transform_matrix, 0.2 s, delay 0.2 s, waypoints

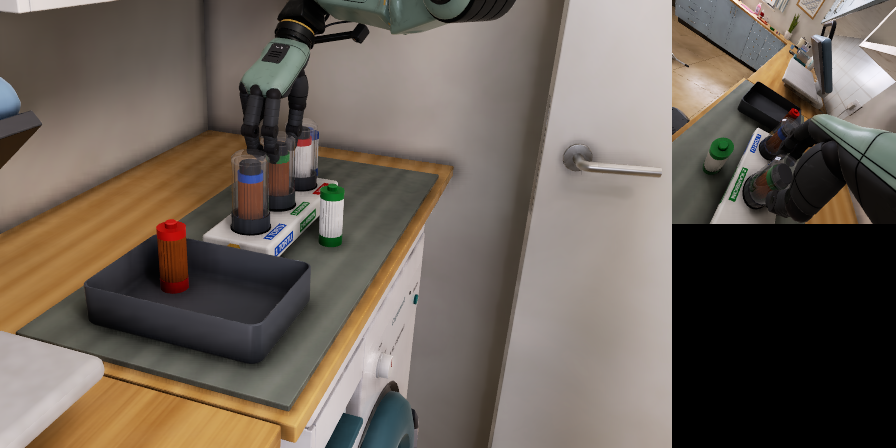R 702 -34 149, 0 1 -100, -20 98 1, 49, tips 19 21 148, 32 87 150, 8 89 150, -14 51 67. Camera -35 692 474, 59 -70 -41, -75 -66 4
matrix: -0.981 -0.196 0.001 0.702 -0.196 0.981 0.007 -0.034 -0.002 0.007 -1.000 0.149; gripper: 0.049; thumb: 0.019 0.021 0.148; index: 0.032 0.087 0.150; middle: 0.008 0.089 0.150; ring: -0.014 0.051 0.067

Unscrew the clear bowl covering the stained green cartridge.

matrix: -1.000 -0.010 -0.002 0.705 -0.010 1.000 0.000 -0.036 0.002 0.000 -1.000 0.149; gripper: 0.051; thumb: 0.018 0.019 0.149; index: 0.032 0.089 0.150; middle: 0.008 0.091 0.150
